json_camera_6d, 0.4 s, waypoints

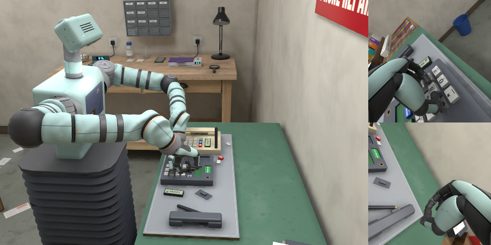R 12 150 942, 3 90 43, 94 -17 29, 0, tips 15 33 90, 16 42 91, 6 37 57. L -43 188 1262, -2 90 43, 8 -43 90, 11, tips 15 -21 91, 15 -53 91, 6 -38 53. Base. Camera 756, -3 -90 -43
{"right": {"position": [0.012, 0.150, 0.942], "rotation": [-0.332, -0.398, 0.855, 0.943, -0.172, 0.286], "gripper": 0.000, "thumb": [0.015, 0.033, 0.090], "index": [0.016, 0.042, 0.091], "middle": [0.006, 0.037, 0.057]}, "left": {"position": [-0.043, 0.188, 1.262], "rotation": [-0.997, -0.050, 0.060, 0.076, -0.431, 0.899], "gripper": 0.011, "thumb": [0.015, -0.021, 0.091], "index": [0.015, -0.053, 0.091], "middle": [0.006, -0.038, 0.053]}, "base": [0.000, 0.000, 0.000]}

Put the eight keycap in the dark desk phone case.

{"right": {"position": [0.012, 0.149, 0.942], "rotation": [-0.332, -0.398, 0.855, 0.943, -0.173, 0.286], "gripper": 0.000, "thumb": [0.015, 0.035, 0.089], "index": [0.016, 0.042, 0.090], "middle": [0.006, 0.036, 0.056]}, "left": {"position": [-0.043, 0.184, 1.260], "rotation": [-0.997, -0.050, 0.060, 0.076, -0.432, 0.899], "gripper": 0.013, "thumb": [0.015, -0.021, 0.091], "index": [0.014, -0.058, 0.092], "middle": [0.006, -0.038, 0.053]}, "base": [0.000, 0.000, 0.000]}
